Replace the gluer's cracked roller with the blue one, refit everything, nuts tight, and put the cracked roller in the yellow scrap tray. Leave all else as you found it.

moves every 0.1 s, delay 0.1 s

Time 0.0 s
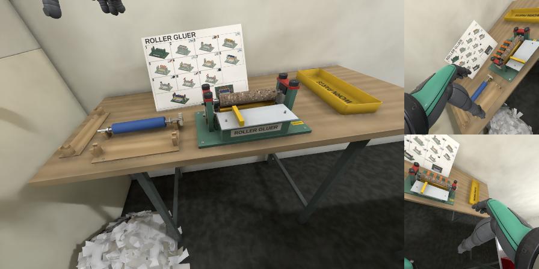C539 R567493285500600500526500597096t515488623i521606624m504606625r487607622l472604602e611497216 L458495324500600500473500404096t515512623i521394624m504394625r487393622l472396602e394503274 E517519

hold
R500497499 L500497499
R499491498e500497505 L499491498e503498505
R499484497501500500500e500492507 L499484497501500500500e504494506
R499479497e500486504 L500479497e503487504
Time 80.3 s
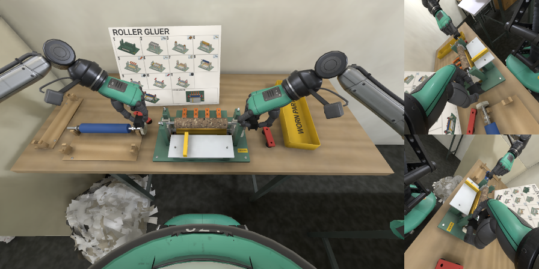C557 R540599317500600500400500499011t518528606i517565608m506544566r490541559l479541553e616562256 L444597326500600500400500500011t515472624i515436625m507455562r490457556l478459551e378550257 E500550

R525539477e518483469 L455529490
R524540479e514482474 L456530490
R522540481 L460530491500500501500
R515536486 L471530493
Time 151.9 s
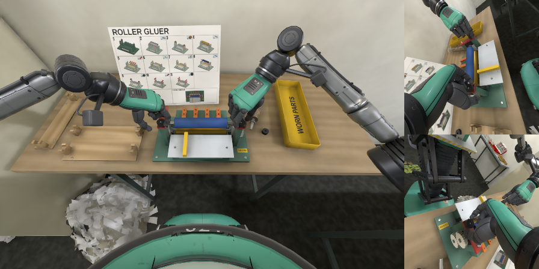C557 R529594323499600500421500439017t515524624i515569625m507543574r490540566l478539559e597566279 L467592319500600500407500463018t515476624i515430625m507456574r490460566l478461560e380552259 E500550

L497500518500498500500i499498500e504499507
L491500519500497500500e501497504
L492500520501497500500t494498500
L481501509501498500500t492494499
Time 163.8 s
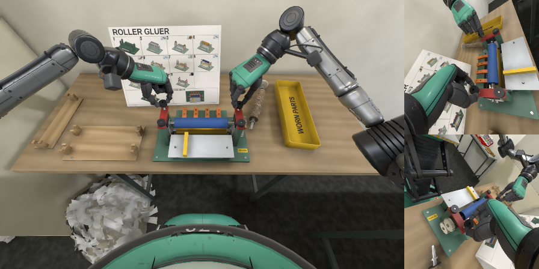C557 R529589338497600498413496451010t515530624i515565625m506545562r490543556l478542551e590563286 L468587339503600502412504453010t515471624i515437625m507455563r490458556l478459551e386555269 E500550

R502503501 L500504500
R503506502 L499507499501500499500
R502506501 L499507499
R500504500 L500505500
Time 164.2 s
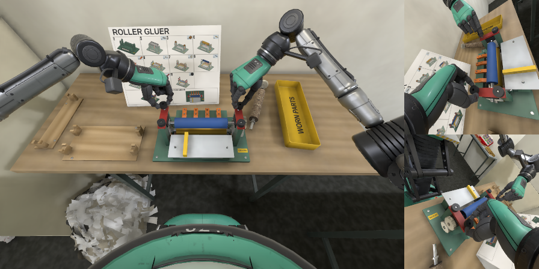C557 R530590339497600498413496451010t515530624i515565625m506545562r490543556l478542551e590564286 L467589339504600503412505453010t515471624i515437625m507455563r490458556l478459551e386555268 E500550

R500504500 L500504500
R500504500 L500503500
R500503500 L500503500
R500503499500503500500 L500503499500503500500
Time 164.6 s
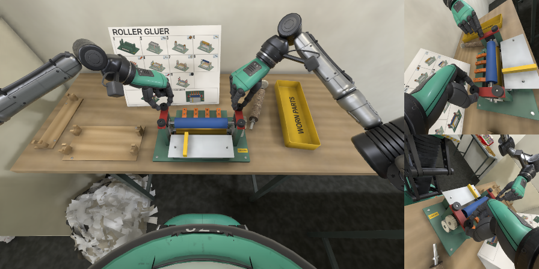C557 R529592339497600498413496451010t515530624i515565625m506545562r490543556l478542551e590565285 L467591339504600503412505453010t515471624i515437625m507455563r490458556l478459551e386556268 E500550

R500502499500518500500 L500502499501518501500
R501500500499535499500e524505478 L500501499502534502500
R501500500498544500500 L501500499502543501500
R501500500498545500500 L501500499501546501500
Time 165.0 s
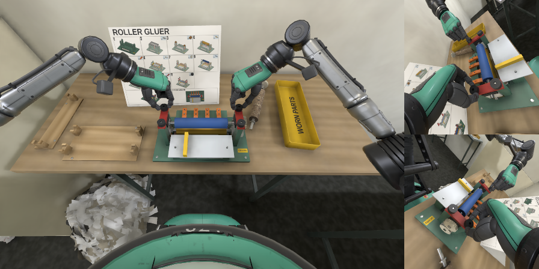C557 R529593339497600498400497492010t515531624i515565625m506545562r490543556l478542551e598567278 L467592339504600503400504493010t516471624i515436626m507455563r490458556l478459551e391557273 E500550

R501500500499545500500 L500500499501546501500e527498529
R500500500499542500500 L500500498502542501500
R500499499499526501500 L501500498501526501500
R500500499500510500500 L501500499500510501500
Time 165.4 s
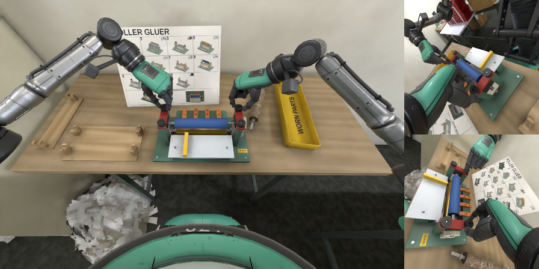C557 R529593339497600498410498544010t515530624i515565625m506545562r490543556l478542551e605567270 L467592338505600503411503545011t515472624i515437625m507455562r490458556l478459551e399557282 E500550

R500500500
R500500500500500500500
Rt501506499i501494499 Lt501493499i501505499
R499499500501500498500t500502500i500498500 L499499501499499503500t500498500i500502500
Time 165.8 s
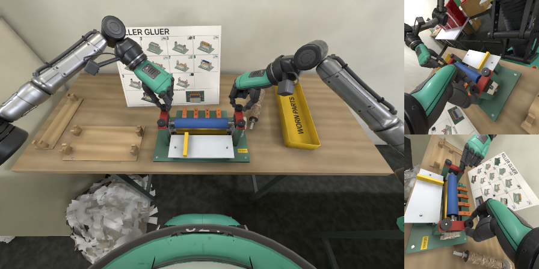C557 R529593339496600499412498547010t515530624i516565625m506545562r490543556l478542551e606567269 L467592339504600503413503549011t515473624i515438625m507455562r490458556l478459551e402557284 E500550

R499499497502500497500t500499500i500501500 L498498504497499505500t500501500i500499500
R503500487501499498500t500499500i500501500 L494499514t500502500
R508501480500498499500t500498500i500502500 L491500521500498501500t500503500i500500499
R507501492500497499500t500497500i500499499 L492501508501497501500t500503500i500503499
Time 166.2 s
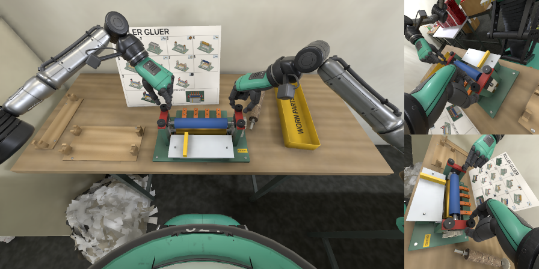C557 R530593336499600500412499547014t515529624i515572626m506545562r490543556l478542551e607567268 L466592342501600499412501548016t515473624i514429627m507455562r490458556l478459551e404555286 E500550

R505501511499497500500t500497500i501497499 L493501489500497501500t500503500i501504499
R510500519499498500500i500496499 L489501481500497500500t500501500i501505499
R513500519500498499500i499494499 L486501484500497500500i502509498
R495501519i499490498 L505500484500497501500i502512498
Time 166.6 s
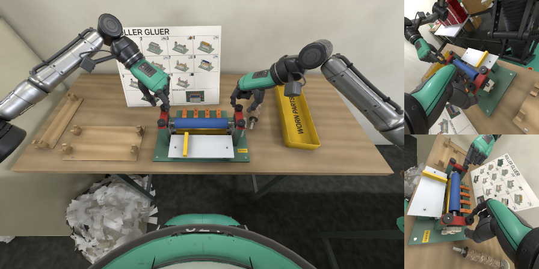C557 R533593339499600500410499543020t515526624i516577626m506545562r490543556l478542551e607566268 L463592338501600500411501545021t515476624i514425626m507455562r490458556l478459551e401556284 E500550

R475500517500498500500i500490498 L526500484500497501500i502511498
R477500502500497500500t500498500i500497500m500499503r500499502l500499501 L523500498500497500500i500501500m500501502r500501502l500501501e506500505
R490500486501497500500i500501501m500499506r500496504l501498505 L509500514500497500500i500496501m500501506r500501504l500501503
R491500480i500503501 L509499519501497499500i499495501r500501503
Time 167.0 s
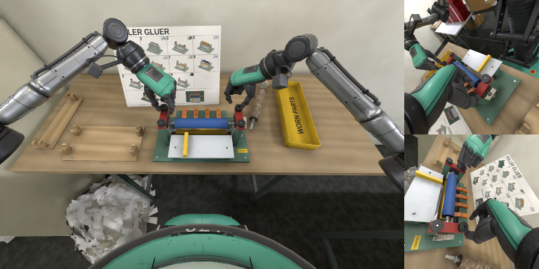C557 R527593342500600500408500540017t511523624i515567625m506545564r490543557l478542552e601568274 L469592335499600499409500541017t519477625i516435625m507456564r490458557l478459552e400557282 E500550

R489500480500498501500t508502500m500499504r500499503 L512499517501498499500t494498499m500500505
R505500480499497501500t510507500m500500502 L494499517500498499500t493494499r500500502l500500502
R526500484500497500500t508510499m500500501r500501501 L473500515500498500500t495491499
R523500499500498500500t502504500m500500502r500500502l500499501 L476500501501497500500t499496500m500500502r500501503
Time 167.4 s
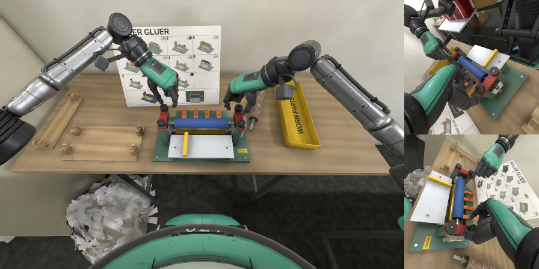C557 R528593335500600500407499536019t516523624i515570625m506544569r490540561l479540556e604568270 L468592343500600499407500537019t514477624i515431625m507456569r490459560l478460555e405556286 E500550

R509499514500498500500t499500500m500500502r500500503l500500502 L491499485501497500500t501500500r500501503l501500502
R508499521500498500500t497499500m500500503r500500502l500500502 L491500480m499500502
R511500521500498499500i499495499r500500502l500500501 L489501481499498500500i502507499r500500502
R493500518500498499500i499491499 L507500483499498500500i503510499l500501501
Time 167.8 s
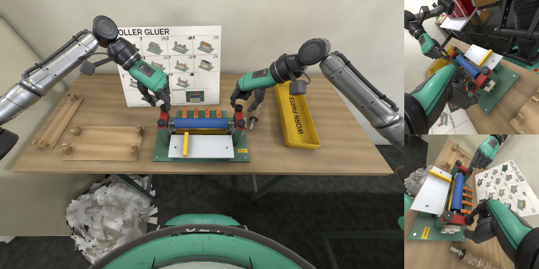C557 R533593340499600500406499533020t516524624i515576626m506544571r490540563l478540558e606567269 L463592338500600500406500534022t514476624i514422626m506456572r490460564l479460557e399556282 E500550

R473500513500498500500i500491499 L528500486500497500500i502510498m500500501
R476500499500498500500i500498500m500500501r500500501l501499501 L524500500i500503499l500501501
R491500485500498500500i500501500m500500502r500500501 L508500515500498500500i499499500m500500502r500500501l500500501e510497511
R493500479500497500500r500500501 L507499520500497500500l501500501
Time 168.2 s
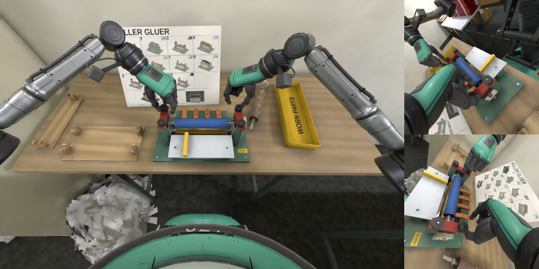C557 R526593341500600500404500529019t509521624i515569625m506543573r490540565l479539559e601568274 L470592337500600500405500530019t521478624i516432625m506457573r490460565l478461558e399557282 E500550

R491500479500497500500t508503500 L509499519t493498500
R508500482500497501500t510508500 L492499517500498499500t492493499
R528500487500498501500t508510499 L472500512500498500500t495491499
R523499501500498500500t502504500 L476500498501497500500t500497499l500500501
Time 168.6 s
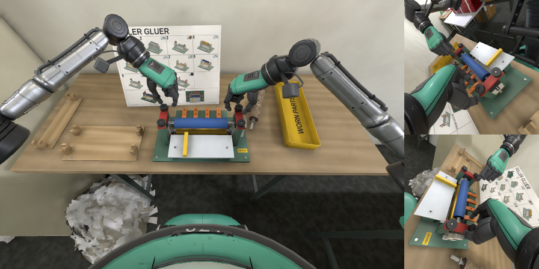C557 R530593334499600500403499526017t517524624i515570625m506543574r490540565l479539559e606567268 L466592344500600499404500527017t513476624i515430625m506457574r490460565l479461559e401556284 E500550

R507499514500498500500t498500500r500500501 L492499484501497500500t502500500
R506499522500498500500 L494500479
R509500522500498499500 L491501480499498500500i502507500
R491500517500498499500t499499500i499491499 L509501484499498500500i502511499
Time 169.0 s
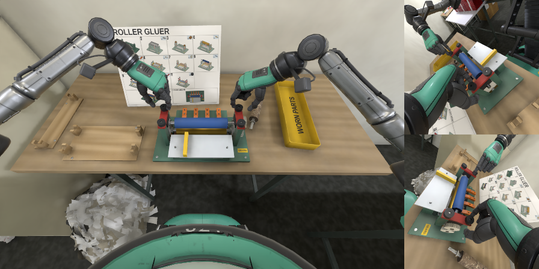C557 R533593340499600500402499522020t516525624i515577626m506543574r490540566l479539559e604567271 L463592338500600500403500524021t515475624i514422626m506457574r490460565l479461559e396556279 E500550

R471500510500498500500i500491499e481500520 L529500489500498500500t500501500i501511499
R476499497500498500500i500498500 L523500502500498500500i500504499r500500501
R493499485500498500500l500500501 L507499515500497500500i499499500
R496500478500497500500i500502500 L505499521500497500500i499497500
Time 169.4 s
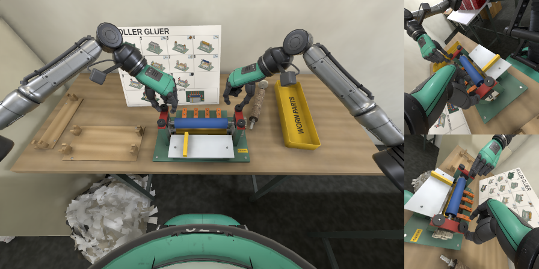C557 R526593341500600500402500519020t509521624i515569625m506543574r490540566l479539559e600567276 L470592337500600499402500519019t521478624i515433625m506457574r490460566l479461559e398557280 E500550

R493500478500497500500t507503500 L507499520501498500500t494498500
R509500483500498500500t509508500 L490500515501498500500t493493499e501495504
R529500491500498500500t506510499 L470500509500498500500t495491499e488493493
R523500504500497500500t501504500 L476499496500498499500t499497499
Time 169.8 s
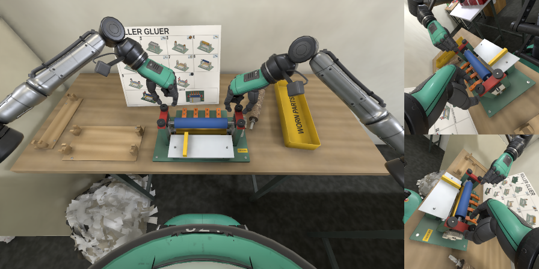C557 R529593334500600500401500516018t516523624i515570625m506544574r490540566l479539560e603567272 L467592343499600500401499516018t514477624i515430625m506456574r490460566l479461560e400556282 E500550

R506500515t498500500 L494499484500498500500t501500500
R504500522500498500500 L497501478500498500500t502501500i501502500
R508500522500498500500i499495499 L492501478499498500500i502508500
R499500514500498499500i500491499 L501500486499497500500i502511499
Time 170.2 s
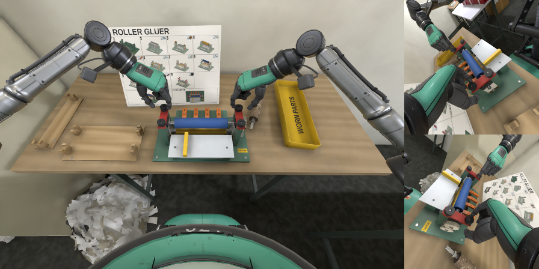C557 R533593341499600500401499511020t515525624i514576626m506544574r490540566l479539560e602566274 L462592336500600500401500512021t514475624i514423626m506456574r490460566l479461560e392556275 E500550

R487500506500498499500t500499500i501491499 L513500493i502512499
R487500502i500496500 L513500497500499500500i501508499
Ri500501500 Li499500500
R499499500 L501499500i499497500
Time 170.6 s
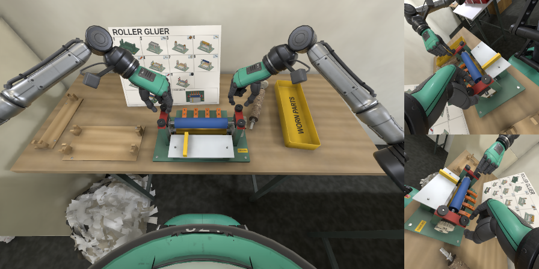C557 R530593343500600500400500509017t515524624i515568625m506543574r490540566l479539560e599566277 L466592335500600500401500510015t515476624i516434625m506457574r490460566l479461560e392556275 E500550

hold
R498499500 L502500499i500498500
R490500501 L510500498
R483500500 L517499499
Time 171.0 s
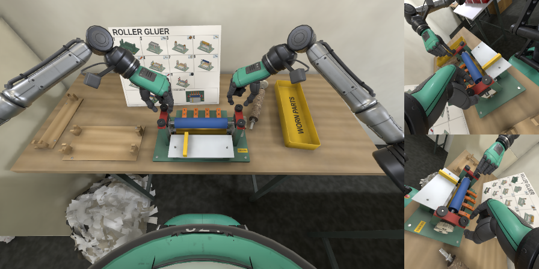C557 R528593343500600500400500509018t515524624i515570625m506544574r490540566l479539560e598566278 L468592334500600500401500510017t515476624i515431625m506456574r490460566l479461560e393557276 E500550

R490499492500499500500 L510499507500499500500
R500499483501498500500 L500500516500498500500
R499500478500497501500t503503500 L501500521500497500500
R496500478499497501500t507504500 L504499521t493499500
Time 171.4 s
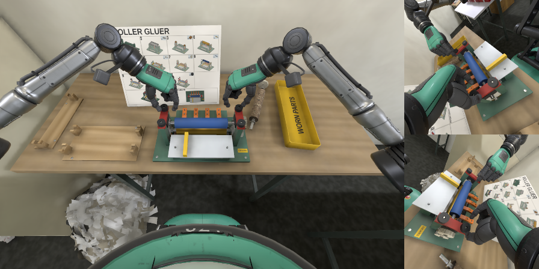C557 R526593339500600501400500507023t508519624i515570625m506544574r490540566l479539560e598567277 L470592338500600499400500508020t522479625i515431625m506456574r490460566l479461560e396557278 E500550

R512500485499497500500t509509499 L488500515501498500500t491494499
R530500495500498500500t506510499 L470500506501498500500t493491499
R522500507500498500500t501503500 L477500493500497500500t498496499e483495486
R504500515500498500500t499499500 L496499483500498500500t501500500
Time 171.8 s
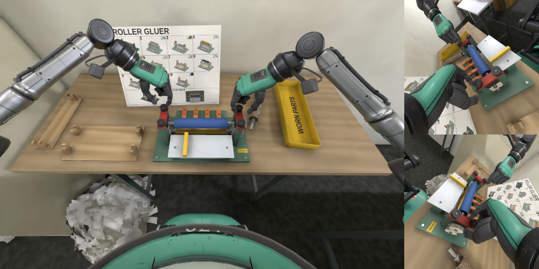C557 R533593335499600500400499503016t517526624i516571625m506544574r490540566l479539560e603566272 L463592342500600500400500504018t512475624i514427626m506456574r490460566l479461560e394556278 E500550

R501499522500498500500t497498500 L499500477500498500500
R504500523500498500500t498498500i498495500 L496501478500498500500t502501501i502508500
R488500515500498499500i499491499 L513501487499498500500i501510499
R470500504501498499500i500491499 L531500497499498500500t501500500i501510499
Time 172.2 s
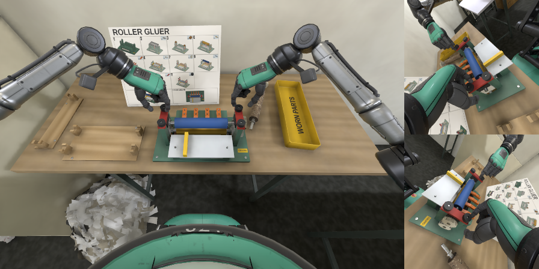C557 R533593343499600499400499500019t515524624i514573626m506543574r490540566l479539560e599566277 L463592335500600501400500501019t514476624i515427626m506457574r490460566l479461560e390556273 E500550

R478499492501498500500i500498499 L523500508500498500500i500503500
R497499483500498500500i500501500 L503500516500497500500i500499500
R500500478500497500500t502502500 L500499520500497500500
R497500477500497500500t506504500 L501499521501498500500t493498500
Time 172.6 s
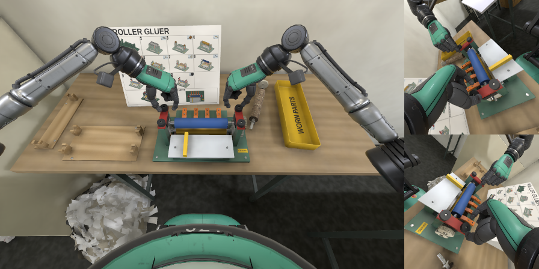C557 R526593339500600500400500496022t509519624i515569625m506543574r490540566l479539560e596567279 L470592338500600499400499497020t522479625i515432625m506457574r490460566l479461560e394557277 E500550

R513500486t508508500 L487500514501498499500t491494499
R531500499499498500500t506510499 L470500503500498500500t494491499
R522499509499497500500t501503500 L478499491500498500500t499496499
R501500515500497500500t499500500 L497499482500498500500t502500500e486496487
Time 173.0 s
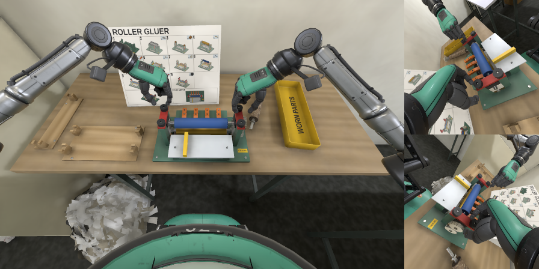C557 R533593335500600500400500492017t517525624i515571625m506544574r490540566l479539560e601567274 L463592342500600500400500493017t513476624i515430625m506456574r490460566l479461560e394557277 E500550

R498500522501498500500t498498500e489495515 L501501477500498500500e486495486
R502500523500499500500i499495500 L499501478500498500500i502508499
R487499513500498500500i500492499 L514500488500498500500i502511499
R469500500i501492499 L531500500499498500500i501510499
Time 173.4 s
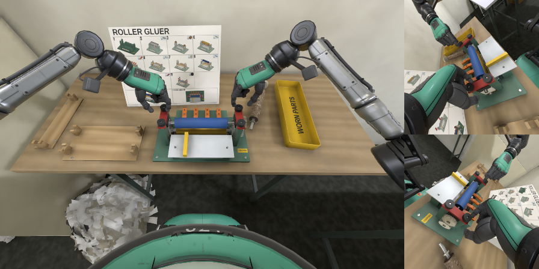C557 R532593343499600500401499489019t515524624i515573626m506543574r490540566l479539560e598565279 L464592334500600500401500490019t515476624i515427626m506457574r490460566l479461560e388555271 E500550

R478500490501498499500i500498499 L522500510499498500500i500503500
R499500483501497500500 L502500517500497500500i499499500
R503500478500497500500i500501500 L497499520501497500500i499497500
R500500477499498500500t507504500 L499499521501498500500t493498500
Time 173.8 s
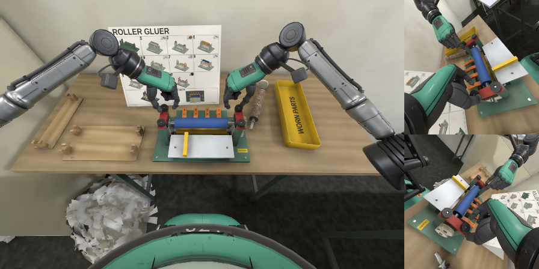C557 R526593337500600501401500484024t509517624i515569625m506543574r490540566l479539560e596567279 L470592340500600499401500486023t522482625i515431625m506457574r490460566l479461560e393557277 E500550

R514500488499498500500t508509500 L485500512501498500500t491493499
R531500502500498500500t506510499 L469501500500498500500t493490499
R521500512500498500500t501503500 L478500489500497500500t498496499
R500500516500497500500t499499500 L499499482t502500500
